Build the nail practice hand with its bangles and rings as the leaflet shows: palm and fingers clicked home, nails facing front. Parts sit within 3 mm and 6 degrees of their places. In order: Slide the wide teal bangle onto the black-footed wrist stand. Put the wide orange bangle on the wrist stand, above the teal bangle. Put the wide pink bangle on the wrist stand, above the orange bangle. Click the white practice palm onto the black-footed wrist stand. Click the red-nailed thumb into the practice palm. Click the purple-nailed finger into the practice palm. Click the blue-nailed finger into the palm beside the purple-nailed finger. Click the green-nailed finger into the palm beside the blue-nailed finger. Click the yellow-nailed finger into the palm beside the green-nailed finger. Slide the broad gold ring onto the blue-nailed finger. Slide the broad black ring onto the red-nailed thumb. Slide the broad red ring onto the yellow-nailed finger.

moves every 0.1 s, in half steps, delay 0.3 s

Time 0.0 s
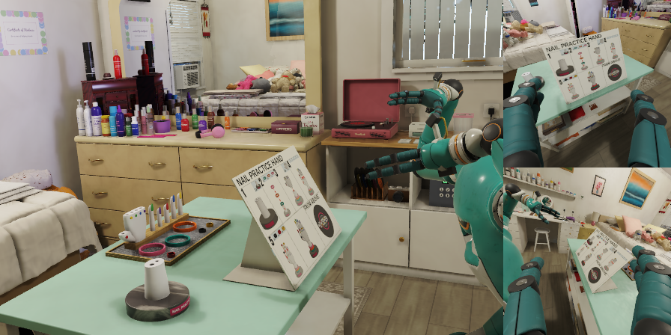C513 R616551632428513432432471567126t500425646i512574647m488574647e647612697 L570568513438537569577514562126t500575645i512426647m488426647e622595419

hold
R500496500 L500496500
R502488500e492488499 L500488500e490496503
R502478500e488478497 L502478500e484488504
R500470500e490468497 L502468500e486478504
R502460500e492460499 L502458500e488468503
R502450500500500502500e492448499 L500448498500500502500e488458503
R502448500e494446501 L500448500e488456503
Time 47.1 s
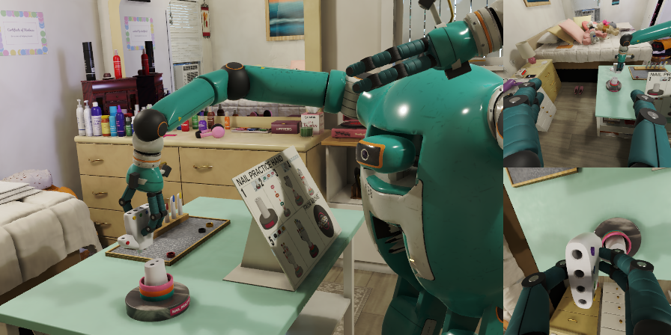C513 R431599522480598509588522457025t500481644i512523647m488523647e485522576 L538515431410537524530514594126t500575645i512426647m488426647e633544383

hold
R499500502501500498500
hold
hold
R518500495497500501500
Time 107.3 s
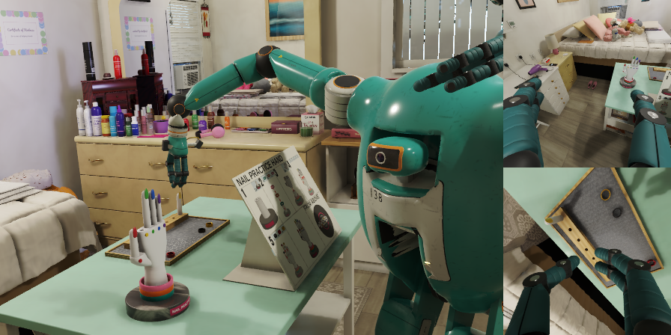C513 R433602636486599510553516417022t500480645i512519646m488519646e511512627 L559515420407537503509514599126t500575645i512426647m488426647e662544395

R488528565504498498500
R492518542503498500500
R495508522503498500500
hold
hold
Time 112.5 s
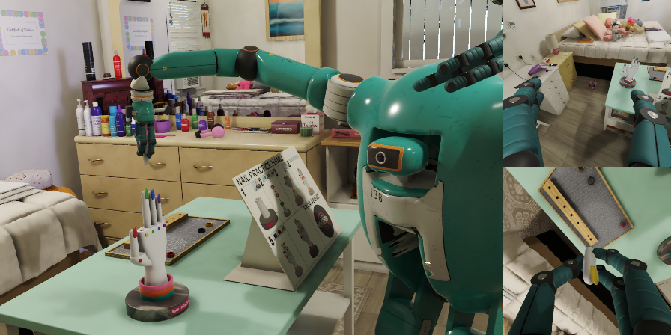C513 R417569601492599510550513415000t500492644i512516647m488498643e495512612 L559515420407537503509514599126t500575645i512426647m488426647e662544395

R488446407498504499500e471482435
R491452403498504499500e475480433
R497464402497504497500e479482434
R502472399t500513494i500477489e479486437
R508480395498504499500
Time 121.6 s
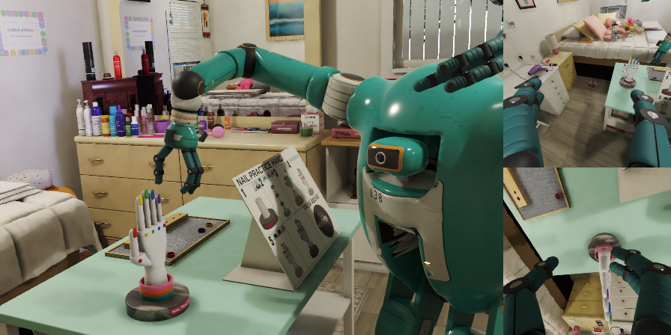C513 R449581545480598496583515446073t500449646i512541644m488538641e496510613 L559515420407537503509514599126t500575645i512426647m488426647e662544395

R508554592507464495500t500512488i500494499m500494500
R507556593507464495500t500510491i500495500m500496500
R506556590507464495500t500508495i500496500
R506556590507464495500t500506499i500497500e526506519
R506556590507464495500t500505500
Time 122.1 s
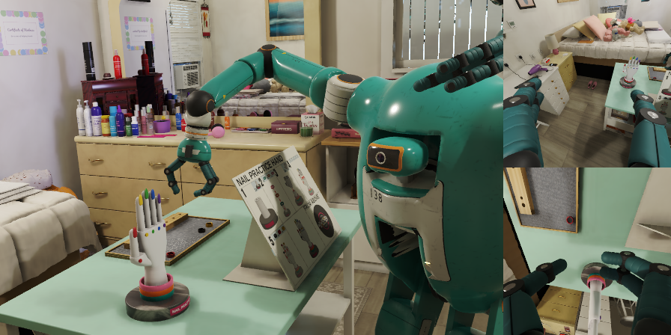C513 R454596572484599494597514480040t500467632i512525631m488523631e513512628 L559515420407537503509514599126t500575645i512426647m488426647e662544395

R506556590504464495500t500505500
R508558592507464495500
R506554590507464495500
R506554590505464497500
R506556590505464497500
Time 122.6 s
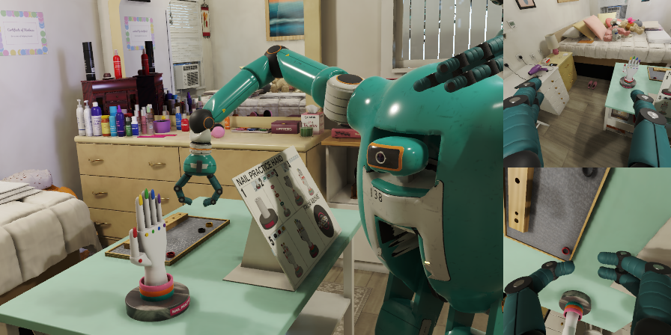C513 R456610595491599494599510510029t500475630i512522631m488522631e517512631 L559515420407537503509514599126t500575645i512426647m488426647e663544395

R506556590505464497500
R505554589505464497500e462506477
R503550585507464498500e456512475
R505550579507466498500
R500534560504474498500
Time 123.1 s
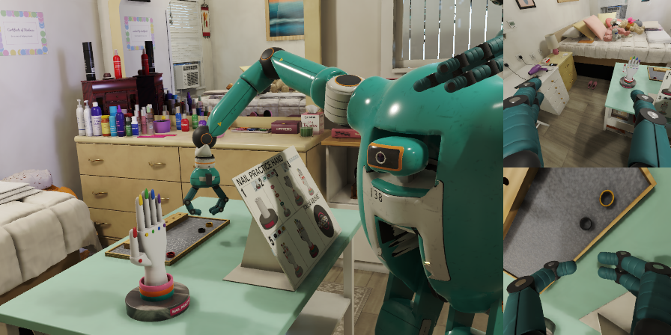C513 R458625619497600496591504542028t500477629i512521631m488522631e513514629 L559515420407537503509514599126t500575645i512426647m488426647e663544395

R501524540503484497500
R502512520501492498500
hold
hold
hold
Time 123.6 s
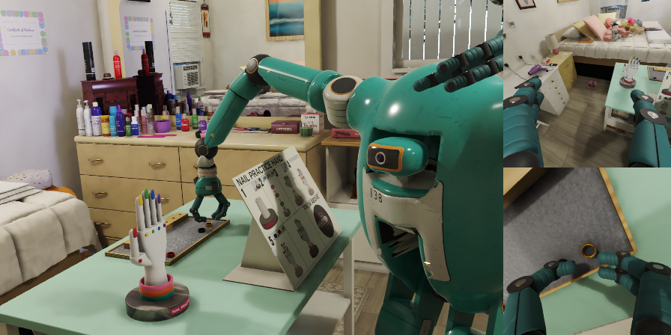C513 R459636638500600500577500564028t500477629i512521631m488522631e504518624 L559515420407537503509514599126t500575645i512426647m488426647e662544395

hold
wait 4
R493508499
R486514501
R489520501
R496522502
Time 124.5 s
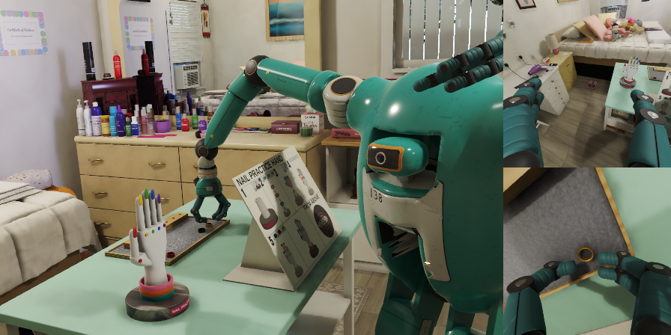C513 R459637638500600500577500564028t500477629i512521631m488522631e503519623 L559515420407537503509514599126t500575645i512426647m488426647e662544395

R500520500
R499516502
R498510499
R498510499
Ri500499500m500499500
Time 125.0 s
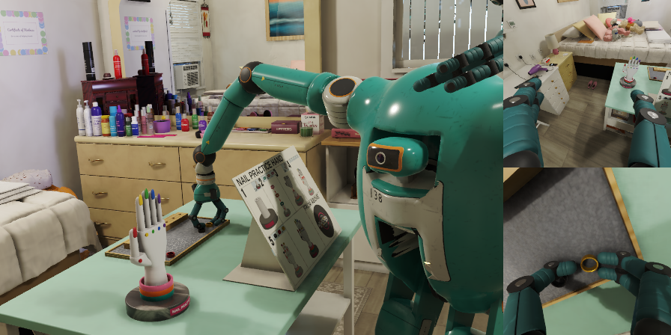C513 R458641639501600500577499564027t500477629i512521630m488522630e499523621 L559515420407537503509514599126t500575645i512426647m488426647e662544395

Rt500504499i500497500m500497500
R498508499t500507498i500495499m500494499
R498504499t500505498m500495499
R500500497t500503499
Rt500500501i500499501m500499501
Ri500499501
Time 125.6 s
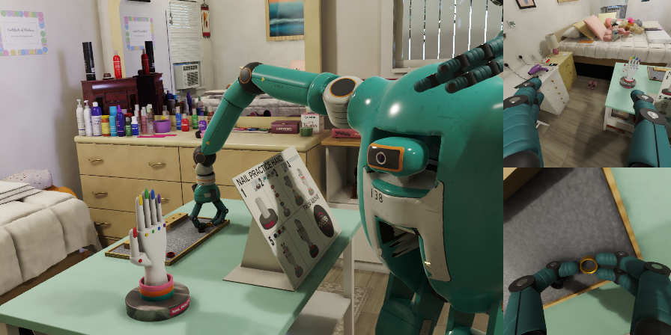C513 R458642639501600500577499564018t500483627i512517628m488517628e499523621 L559515420407537503509514599126t500575645i512426647m488426647e662544395

Rt500501501i500498501m500499501
R500500500t500502499m500498500
Ri500497500
Rt500503499m500498500
hold
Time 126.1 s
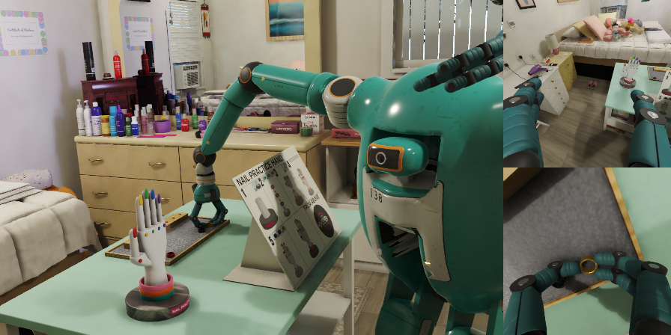C513 R458642639501600500577499564017t500482628i512517629m488516629e499523621 L559515420407537503509514599126t500575645i512426647m488426647e662544395

Rm500498500
Ri500497499
Rm500497499
hold
R498500499
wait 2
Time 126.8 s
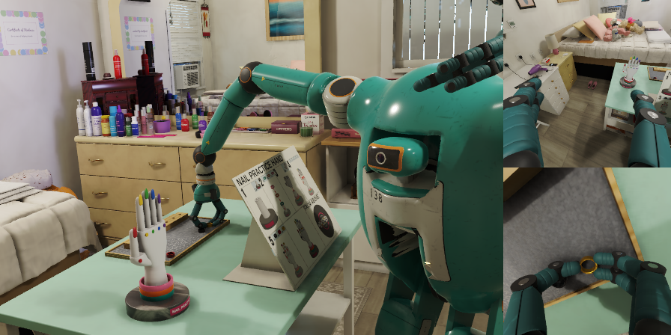C513 R458642639501600500577499564016t500483628i512516630m488516630e499523621 L559515420407537503509514599126t500575645i512426647m488426647e662544395

hold
R501482498
R502464494499502502500
R499444473497508503500
R495436449497514503500
R491434428497520503500
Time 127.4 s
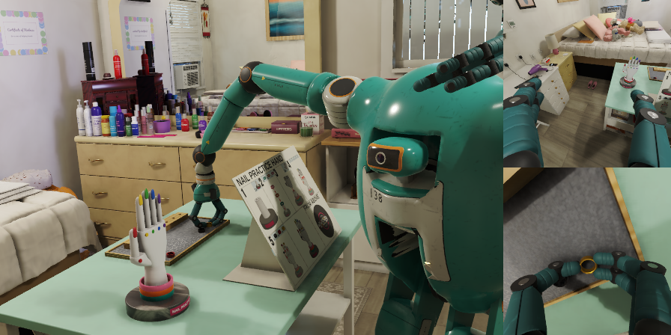C513 R458639638500600500577500564016t500483628i512516630m488516630e502520623 L559515420407537503509514599126t500575645i512426647m488426647e662544395

R489438416496524505500
R487438412495526506500
R488440413495526506500
R490440412496526505500
R490440412496526505500
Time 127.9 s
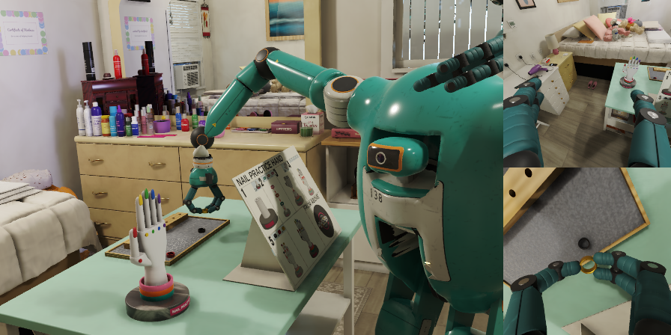C513 R456624624496600498585504553016t500483628i512516630m488516630e512512627 L559515420407537503509514599126t500575645i512426647m488426647e662544395

R488440410495526506500
R488440410495526506500
R490440412496526505500
R490440412495526503500
R487440412493526505500
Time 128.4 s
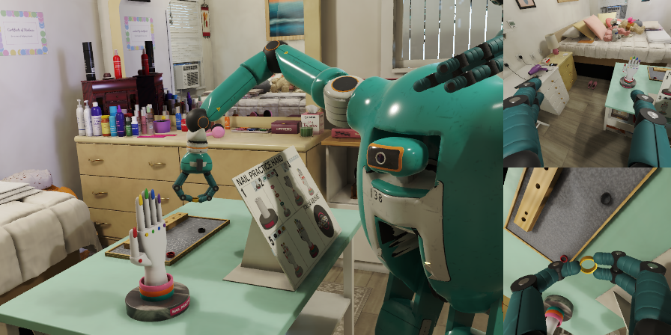C513 R452608600489599496594511532016t500483628i512516630m488516630e516509629 L559515420407537503509514599126t500575645i512426647m488426647e662544395

R488442410496526505500
R488444407497526503500
R486448406496526502500
R486452403496526499500
R486454403498526496500
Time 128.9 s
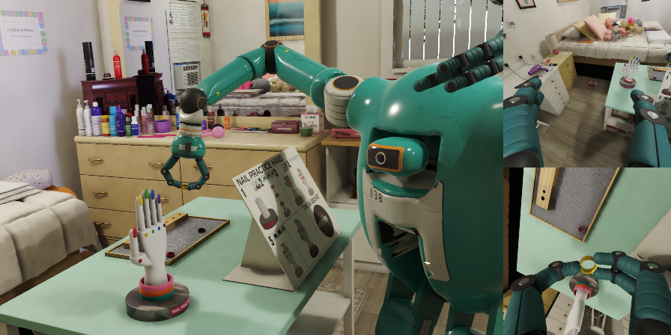C513 R448591575483599496598517508016t500483628i512516630m488516630e511509626 L559515420407537503509514599126t500575645i512426647m488426647e662544395

R486458401498526493500
R484462399498526493500
R484468396499526489500e434510413
R484472396499524486500e439508404
R484478399499524486500e449504401
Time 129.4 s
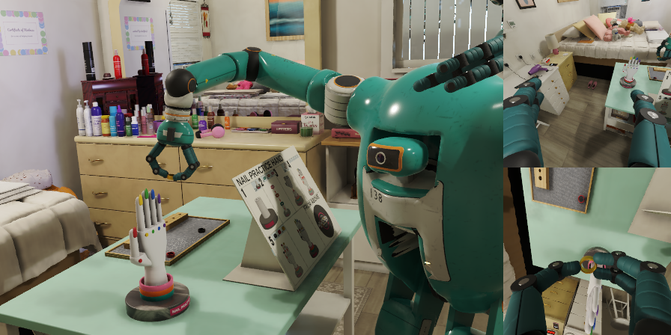C513 R445579550484599498597515483016t500483628i512516630m488515630e495513614 L559515420407537503509514599126t500575645i512426647m488426647e662544395

R485484408500522484500
R488488429500516487500
R494494454499510492500
R496498479500506497500
hold
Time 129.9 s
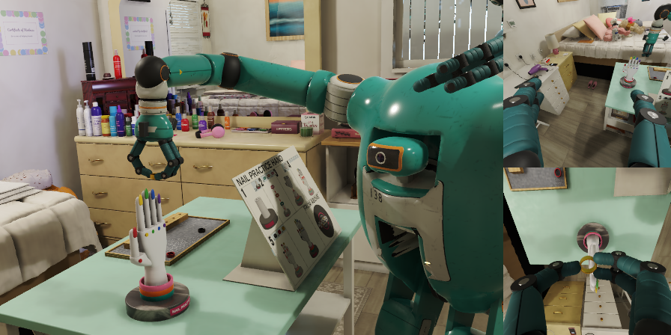C513 R440572523496600500592503461016t500483628i512516630m488515630e480515588 L559515420407537503508514599126t500575645i512426647m488426647e662544395

R500500500
hold
R500502500
R500514497
R498528496
R498534496t500502500i500496498
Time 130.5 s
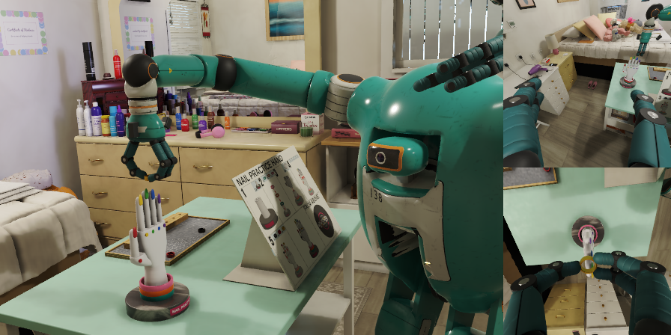C513 R439571516500600500590500457016t500483628i512516630m488515630e478516581 L559515420407537503509514599126t500575645i512426647m488426647e662544395

R498532499
R497534500
R499540502
R500552500
R498558499
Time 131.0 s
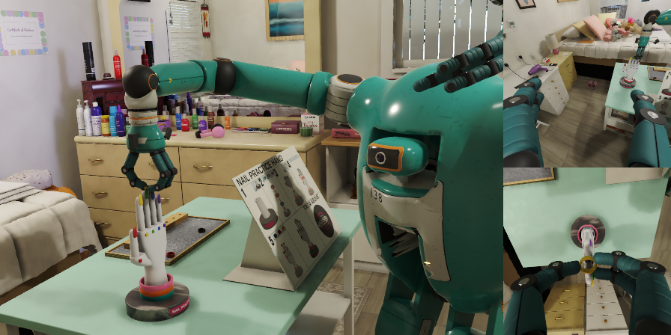C513 R439578516500600500590500457016t500483629i512516630m488515630e477519581 L559515420407537503509514599126t500575645i512426647m488426647e662544395

R498556499
R500548500
R500534500
R499522502
R498510499
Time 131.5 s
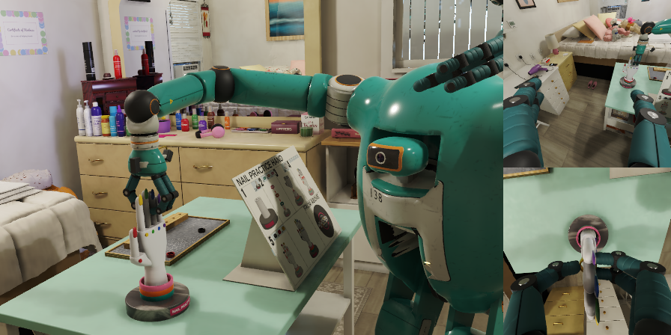C513 R439591516500600500590500457016t500483629i512516630m488515630e476524581 L559515420407537503509514599126t500575645i512426647m488426647e662544395

hold
hold
Ri500497499m500498499
R497500500t500501500i500499500m500499500
R497498500t500499500i500501500m500501500
R498494499t500498500i500502500m500502500
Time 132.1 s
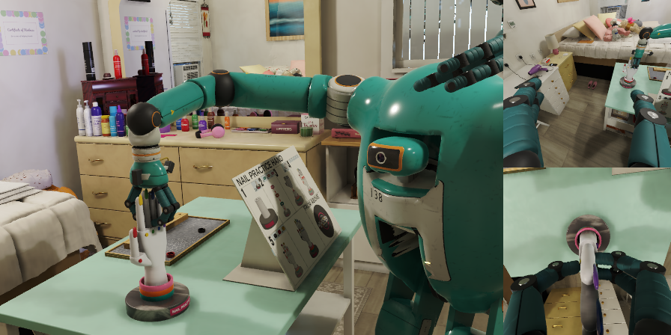C513 R439596516500600500590500457016t500483629i512516630m488515630e476526581 L559515420407537503509514599126t500575645i512426647m488426647e662544395

R500480500t500496500i500503500m500504500
R500460500t500496500i500504500m500504500
R502432501i500503500
R502412501m500502500
R503400505500498500500i500501500
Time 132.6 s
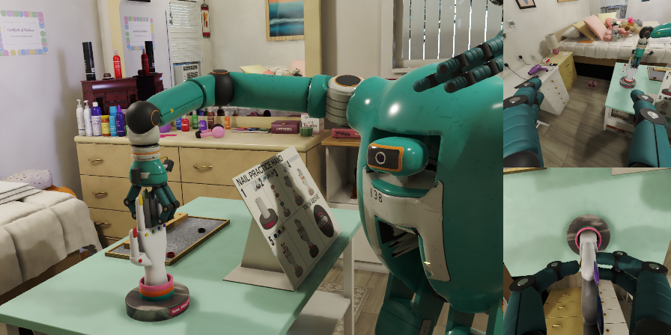C513 R439594516500600500590500457020t500481629i512518630m488517630e476525581 L559515420407537503509514599126t500575645i512426647m488426647e662544395

R504402514500494500500m500501500
R507434542502484501500
R510474567503472503500
R511514584505466504500
R510540588503464505500
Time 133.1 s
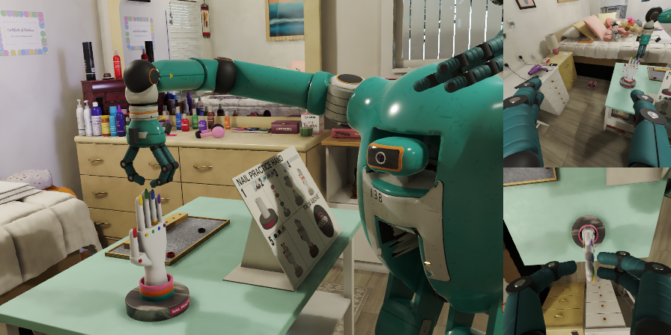C513 R439572517499600499591500458026t500478629i512521630m488521630e478517583 L559515420407537503509514599126t500575645i512426647m488426647e662544395

R510550588503464505500
R511552584503464505500
R511552584503464505500
R510554586502464504500
R512554587503464503500
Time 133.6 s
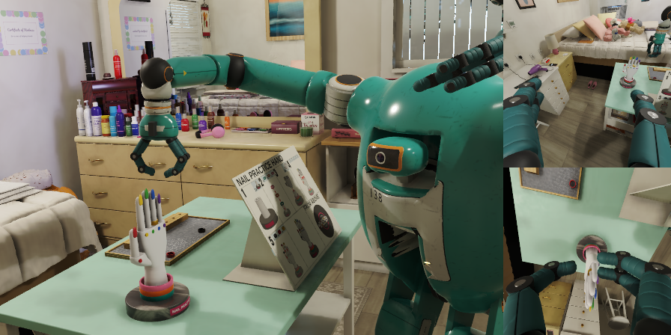C513 R442575538495600501599505487027t500478629i512521630m488521630e486516601 L559515420407537503509514599126t500575645i512426647m488426647e662544395

R510554586503464503500
R509554584502464501500
R510556586502464501500
R511558584503464500500
R510558583503462500500
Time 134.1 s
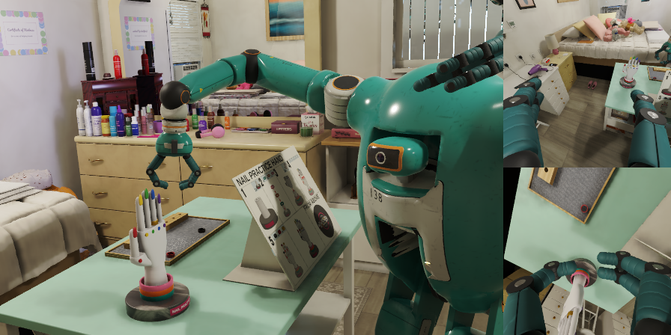C513 R445589561491600501597508521027t500478629i512521630m488521630e498514617 L559515420407537503509514599126t500575645i512426647m488426647e662544395

R508558582501462498500
R509558584503464497500
R508558582503464497500
R510560580503464497500
R510562580503464497500
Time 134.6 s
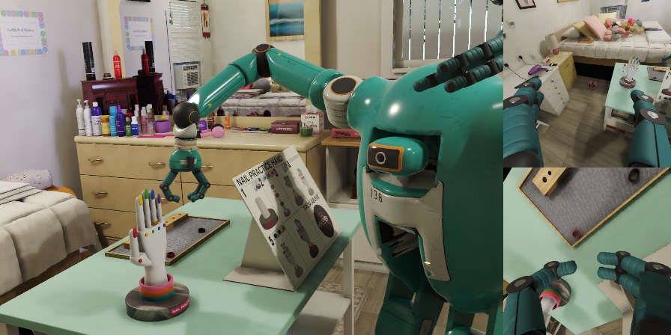C513 R448605584492600499585507553027t500478629i512521630m488521630e507511624 L559515420407537503509514599126t500575645i512426647m488426647e662544395

R508560579501462496500
R508560579501462496500
R508560579503464497500
R508558576503464497500
R507552570503468497500
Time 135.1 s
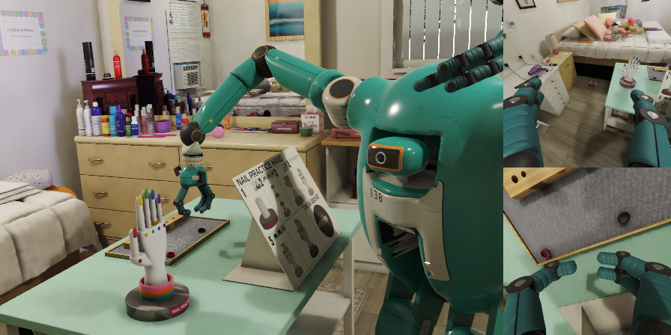C513 R451621606496600499563504578027t500478629i512521630m488521630e507512625 L559515420407537503509514599126t500575645i512426647m488426647e662544395

R505540553503476497500
R504526537503482500500
R502512517
hold
hold
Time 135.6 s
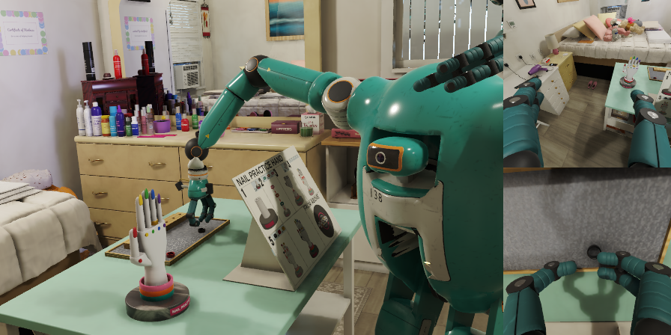C513 R454635625500600499538501593027t500478629i512521630m488521630e503519623 L559515420407537503509514599126t500575645i512426647m488426647e662544395

hold
hold
hold
R498498499
hold
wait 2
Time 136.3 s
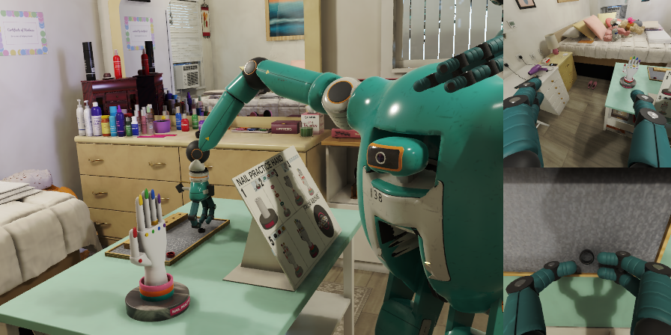C513 R454636627500600500534500594027t500478629i512521630m488521630e502520623 L559515420407537503509514599126t500575645i512426647m488426647e662544395

R498512499
R497524495
R497528495
R498526499
R502516501
hold
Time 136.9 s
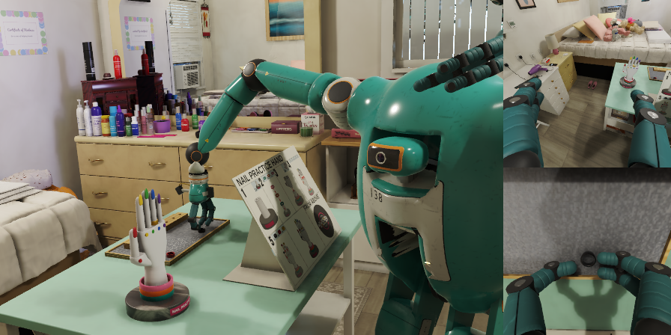C513 R453639626500600500534500594027t500478629i512521630m488521630e501522622 L559515420407537503509514599126t500575645i512426647m488426647e662544395

Ri500501501m500501501
hold
Rt500504501i500497501m500497502
Rt500505501i500496501m500496501
Ri500496501m500496501
R500502497t500504500i500495500m500495500
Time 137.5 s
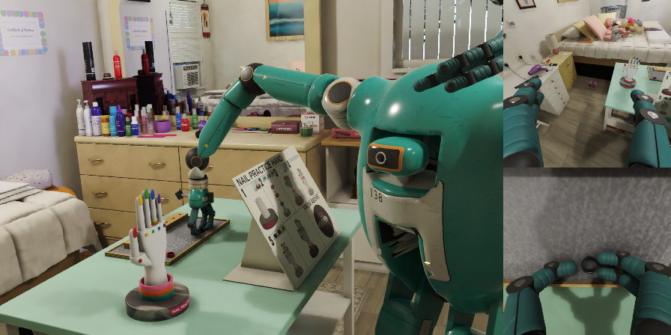C513 R453642626500600500534500594026t500478629i512521630m488521630e500524622 L559515420407537503509514599126t500575645i512426647m488426647e662544395

Ri500495500m500495500
Rt500498500i500498500m500495500
Rt500500499i500499499m500500499
Rt500502498i500498499m500499499
Rt500504498i500498499
